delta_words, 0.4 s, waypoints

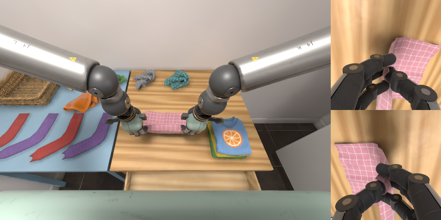R 99 524 279, -14 98 17, -3 17 -99, 0, tips 0 -4 145, 23 -4 145, 0 11 149, -23 -4 145. L -107 524 276, 13 98 17, -3 -17 99, 0, tips 0 6 146, 23 4 145, 0 -10 148, -23 0 145. Base. Head 0 54. Camera 1446, 0 82 58, 100 0 0

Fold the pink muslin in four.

R right 1 down 1 away 1t500508496i500500500m500489496r500500500 L right 0t500490496i500500500m500510497r500500500 B500500500 E500500
